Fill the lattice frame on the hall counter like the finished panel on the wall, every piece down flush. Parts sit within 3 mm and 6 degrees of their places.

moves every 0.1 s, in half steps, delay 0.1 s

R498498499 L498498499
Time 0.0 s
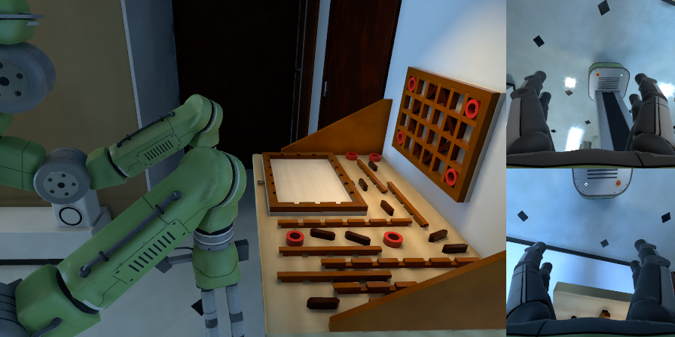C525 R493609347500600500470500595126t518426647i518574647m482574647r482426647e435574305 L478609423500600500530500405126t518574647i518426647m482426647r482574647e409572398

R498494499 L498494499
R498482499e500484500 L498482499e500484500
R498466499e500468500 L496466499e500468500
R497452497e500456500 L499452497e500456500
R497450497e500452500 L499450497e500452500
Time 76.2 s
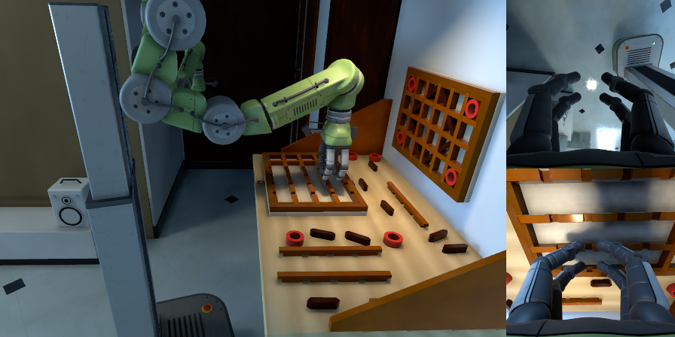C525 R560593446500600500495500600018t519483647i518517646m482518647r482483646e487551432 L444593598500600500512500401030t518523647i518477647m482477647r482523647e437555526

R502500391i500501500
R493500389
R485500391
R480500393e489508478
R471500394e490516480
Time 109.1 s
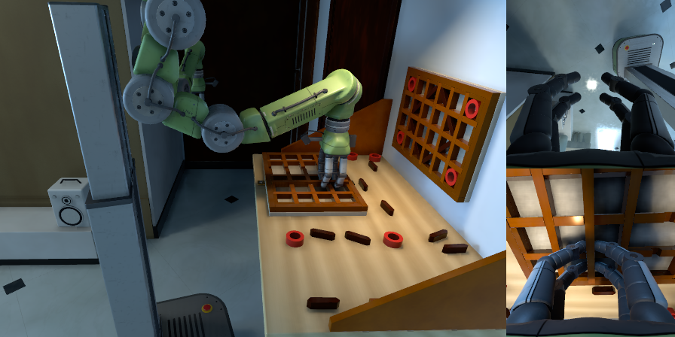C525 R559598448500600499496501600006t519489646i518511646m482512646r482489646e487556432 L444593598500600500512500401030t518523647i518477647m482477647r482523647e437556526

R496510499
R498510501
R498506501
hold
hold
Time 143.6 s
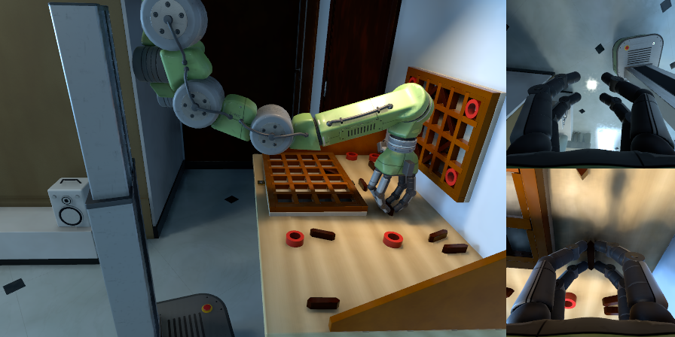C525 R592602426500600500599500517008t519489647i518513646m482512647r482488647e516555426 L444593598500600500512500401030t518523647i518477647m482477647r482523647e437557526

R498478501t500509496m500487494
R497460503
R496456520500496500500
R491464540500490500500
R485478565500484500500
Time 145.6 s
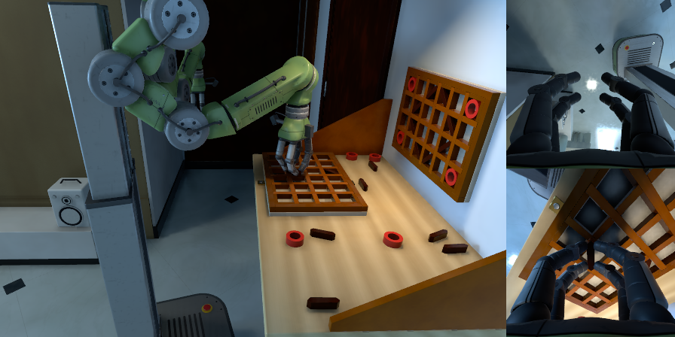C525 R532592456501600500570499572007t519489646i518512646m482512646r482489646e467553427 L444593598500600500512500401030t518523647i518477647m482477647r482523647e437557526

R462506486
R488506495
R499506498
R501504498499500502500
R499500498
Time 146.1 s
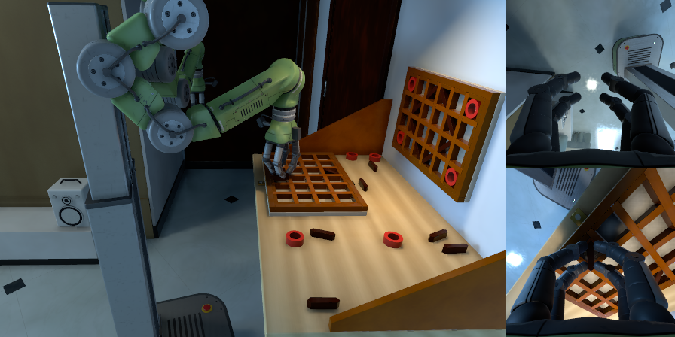C525 R526593454500600500567500574007t519489646i518512646m482512646r482489646e458554424 L444593598500600500512500401030t518523647i518477647m482477647r482523647e437557526

hold
hold
hold
hold
hold
R502502499
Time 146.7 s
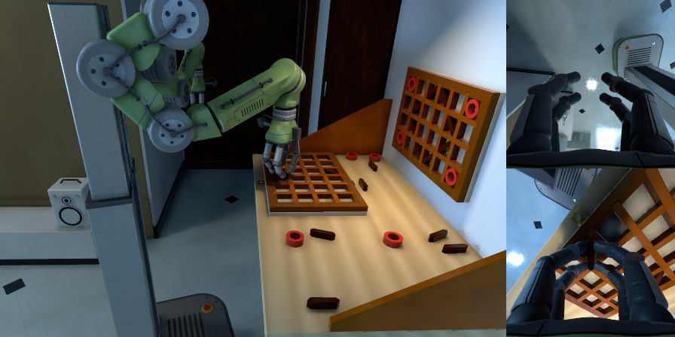C525 R526593453500600500567500574007t519489646i518512646m482512646r482489646e459553424 L444593598500600500512500401030t518523647i518477647m482477647r482523647e437557526

hold
hold
hold
R499504498
R499508498
R499508498
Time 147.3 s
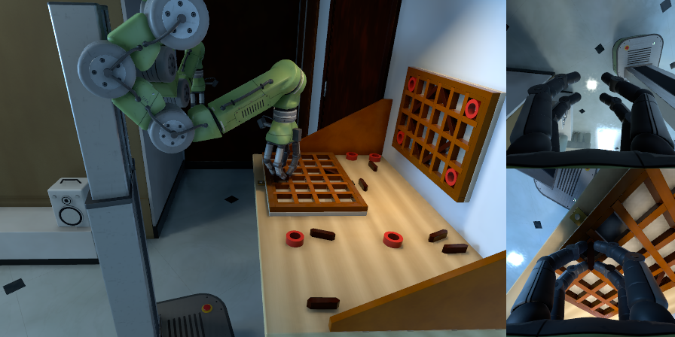C525 R526594453500600500567500574007t519489646i518512646m482512646r482489646e459554424 L444593598500600500512500401030t518523647i518477647m482477647r482523647e437557526

R499506498
R498508499
R498510499
hold
hold
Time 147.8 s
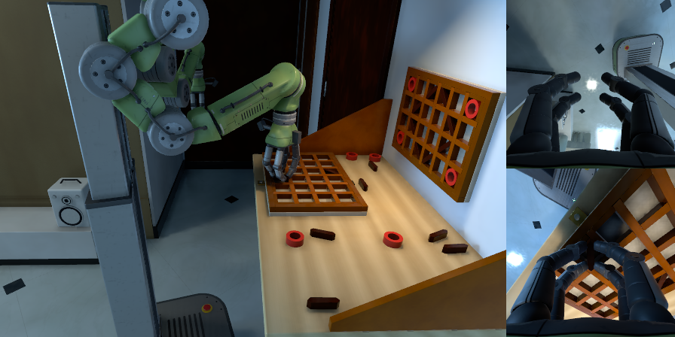C525 R526596453500600500567500574007t519489646i518512646m482512646r482489646e459555424 L444593598500600500512500401030t518523647i518477647m482477647r482523647e437557526

hold
R500502500
hold
hold
R500500500
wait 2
Rt500504498i500494498m500494498r500507497
Rt500501500i500499500m500499500r500501500
Rt500499500i500501500m500501500r500499500
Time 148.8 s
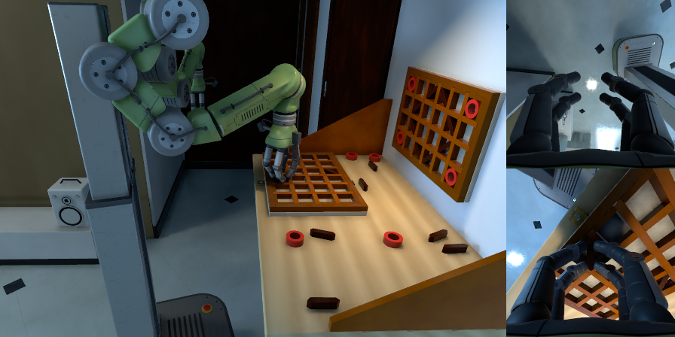C525 R526596453500600500567500574007t519489646i518512646m482512646r482489646e459555424 L444593598500600500512500401030t518523647i518477647m482477647r482523647e437557526

Rt500499500i500502500m500502500r500498500
Rt500498500i500502500m500502500r500498500
Rt500497500i500503500m500503500r500497500
Rt500490500i500509500m500510500r500490500
Rt500485500i500511500m500515500r500485500
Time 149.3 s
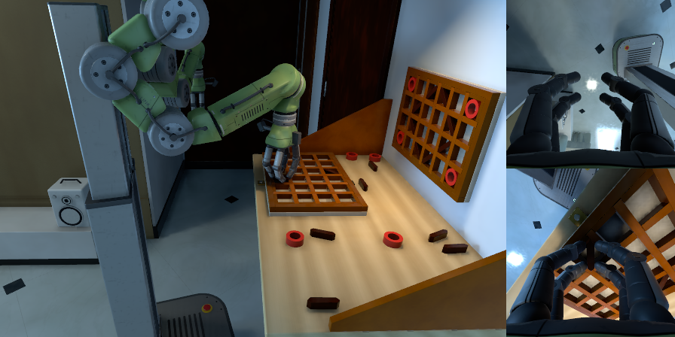C525 R526596453500600500567500574013t519486647i518515646m482514646r482486646e459555424 L444593598500600500512500401030t518523647i518477647m482477647r482523647e437557526

Rt500485499m500516500r500484500
Rt500491500m500513500r500487500
Rt499500500
Rt500504500r500497500
Rt500504500m500501500
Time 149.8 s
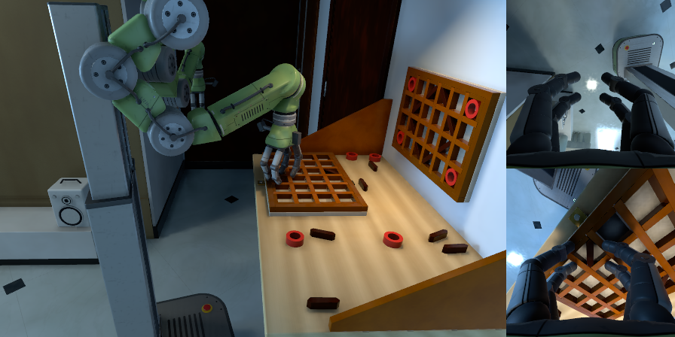C525 R526596453500600500567500574039t518470646i518525646m482531646r482468646e459555424 L444593598500600500512500401030t518523647i518477647m482477647r482523647e437557526

Ri500502501m500495501r500502500
Rm500494501r500503501
Rm500494500r500504500
Rm500494500r500504501
Rm500494499r500504500
Rm500493499
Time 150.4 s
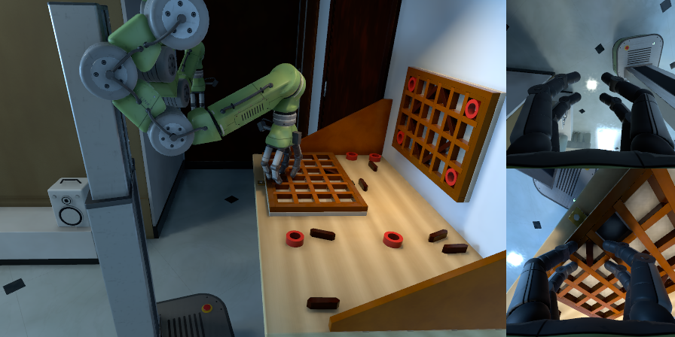C525 R526596454500600500567500574036t518474646i518526647m482530647r482471647e459555424 L444593598500600500512500401030t518523647i518477647m482477647r482523647e437557526

Rm500493499
Rm500493499r500502500
Rm500492499r500501500
hold
R511494501500502500500t500501500i500497499m500495499r500503499
R533482505500506500500t500505499i500491498m500491498r500508498
R564476510500510500500t500501500i500499500m500501500r500499500
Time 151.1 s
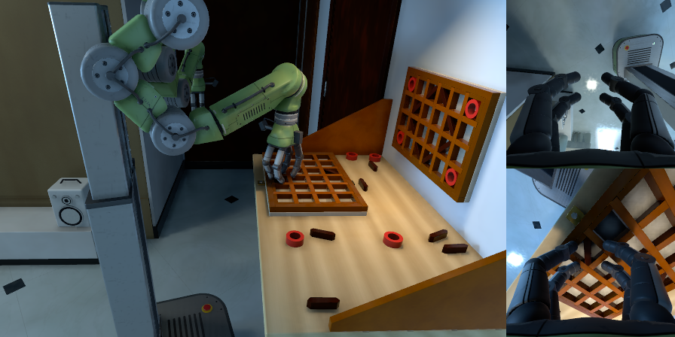C525 R528595454500600500568500573035t518474646i518525646m482524646r482475646e459555424 L444593598500600500512500401030t518523647i518477647m482477647r482523647e437557526

R590486514500514500500r500498501
R606494511500518500500t500498501r500496501
R610498504500522500500
R609498494501524498500e591484522
R607498482501526498500i500501500
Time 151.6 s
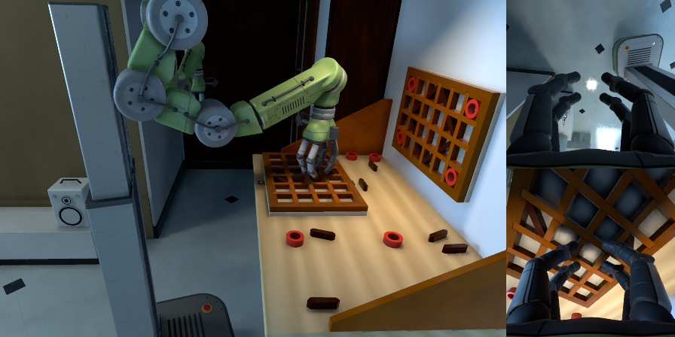C525 R554593456499600499579502561034t518475647i518525647m482525646r482475647e482553433 L444593598500600500512500401030t518523647i518477647m482477647r482523647e437557526

R600496465501526498500
R592496446501528496500
R581498429499530496500
R566500415499530498500
R550500403501528498500
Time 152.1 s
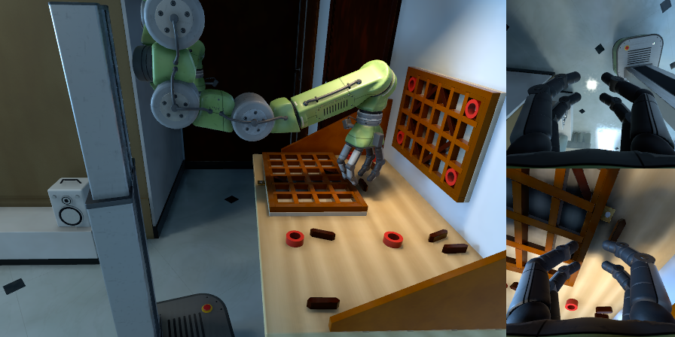C525 R577593446499600500591501541035t518475647i518525647m482526646r482475647e504549433 L444593598500600500512500401030t518523647i518477647m482477647r482523647e437557526

R532498394499526496500
R518498390499524496500e515492460
R506498389499522498500
R497498390499520498500
R492500392499518498500
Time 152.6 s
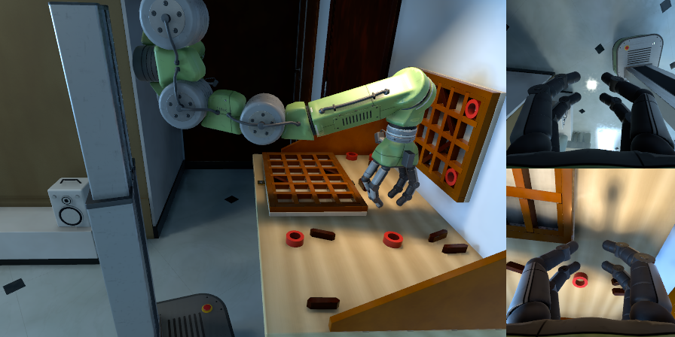C525 R586593415500600501599500516035t518475647i518525647m482526646r482475647e511547423 L444593598500600500512500401030t518523647i518477647m482477647r482523647e437557526

R488502401498516501500
R487506416498514501500
R489508443
R492508475
R497504497498502501500
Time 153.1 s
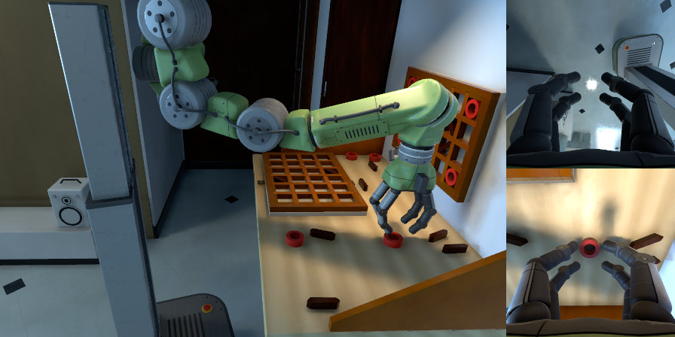C525 R584594393500600500600500505035t518475647i518525647m482526646r482475647e511548414 L444593598500600500512500401030t518523647i518477647m482477647r482523647e437557526

hold
hold
hold
hold
hold
hold
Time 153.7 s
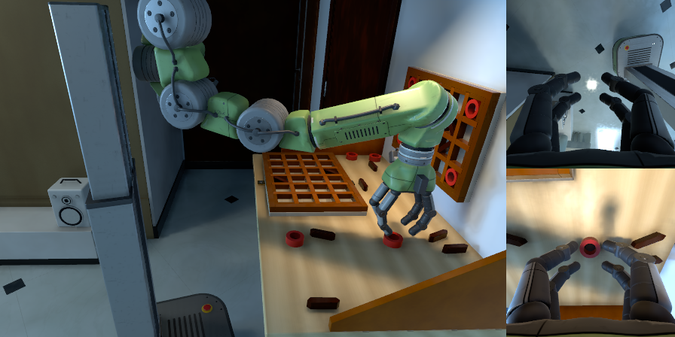C525 R584595393500600500600500504035t518475647i518525647m482526646r482475647e511548414 L444593598500600500512500401030t518523647i518477647m482477647r482523647e437557526

hold
R496498501
hold
R496498501
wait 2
R498512499
R498528499
R496534499501500498500
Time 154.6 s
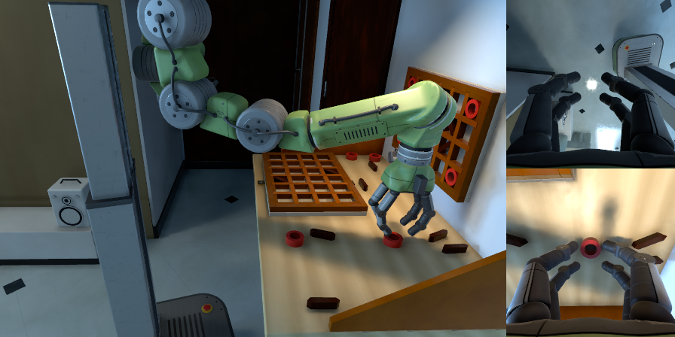C525 R583596393500600500600500504035t518475647i518525647m482526646r482475647e511549414 L444593598500600500512500401030t518523647i518477647m482477647r482523647e437557526

R498532499
R498520501
hold
hold
hold
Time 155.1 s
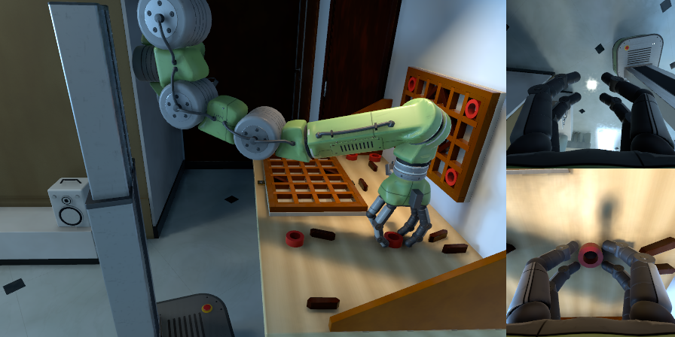C525 R583602393501600500600499504035t518475647i518525647m482526646r482475647e510552414 L444593598500600500512500401030t518523647i518477647m482477647r482523647e437557526

R496494501t500505500i500495500m500495500r500505500 L498496501
hold
R498496499t500505500i500495500r500505500
Rt500505500i500495500m500495500r500505500
Rt500505500i500495500m500495500r500505500
Rt500505500i500495500m500495500r500505500
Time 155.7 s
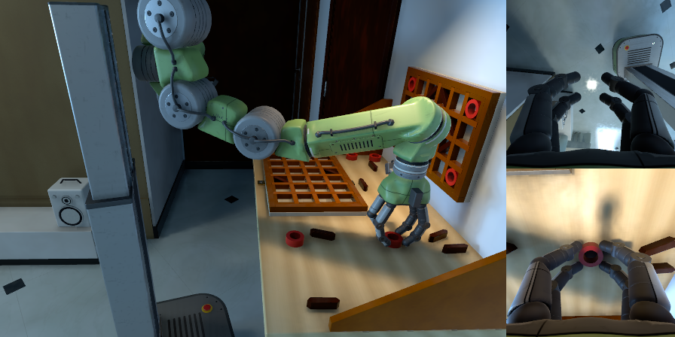C525 R583602393501600500600499504023t518481647i518520647m482521646r482480647e510552414 L444592598500600500512500401030t518523647i518477647m482477647r482523647e437556526

Rt500503500i500498500m500501500r500501500
Rt500503498i500495498m500495498r500505498
Rt500506497i500490496m500490496r500510496
Rt500508496i500486494m500485494r500514494
R498488501m500488496r500513495
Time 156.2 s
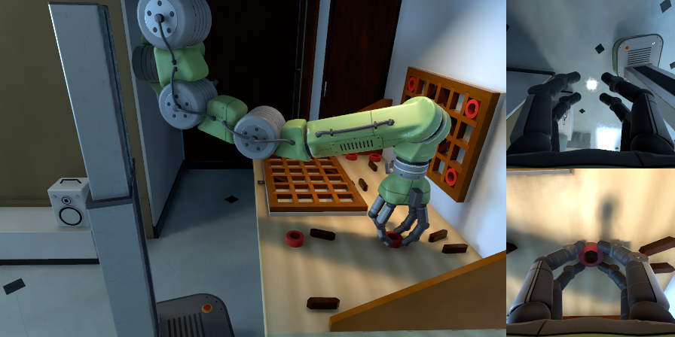C525 R583602393501600500600499504015t519485646i518517646m482517646r482484646e510552414 L444592598500600500512500401030t518523647i518477647m482477647r482523647e437556526

R498466501i500489496
R494454508m500491497r500511496
R486458523
R476472545
R468484566
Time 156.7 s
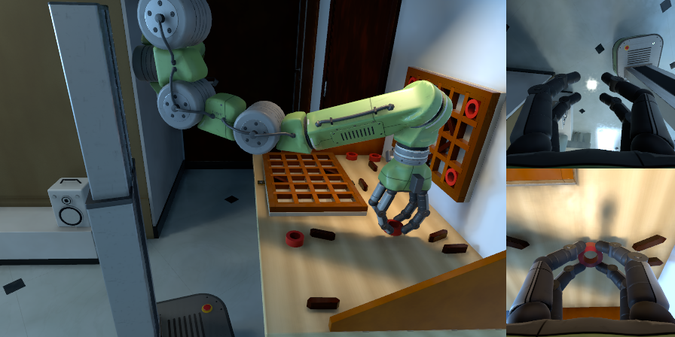C525 R582594395501600500600499505013t519486645i518515645m482515645r482484646e509549415 L444592598500600500512500401030t518523647i518477647m482477647r482523647e437556526

R461492579
R460496579501500502500
R460498579
R460500581
R464502572e463496524
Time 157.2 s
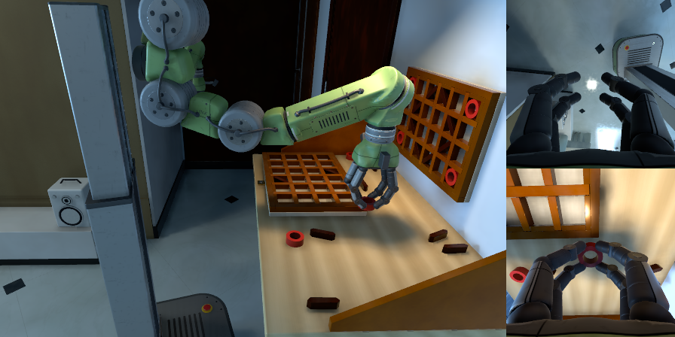C525 R572592416501600500600499504013t519486645i518515645m482515645r482484646e499552423 L444592598500600500512500401030t518523647i518477647m482477647r482523647e437556526

R470506559e470494518
R479508542e483500512
R489508518
R497506503
R499502498
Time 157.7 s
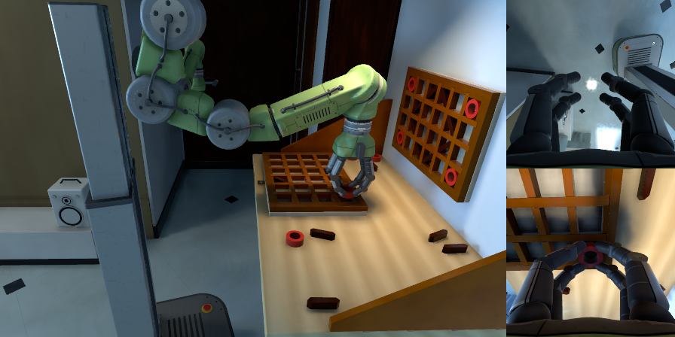C525 R566593429500600500600500504013t519486645i518515645m482515645r482484646e492552428 L444592598500600500512500401030t518523647i518477647m482477647r482523647e437556526

hold
hold
hold
hold
R498500499
R498502499
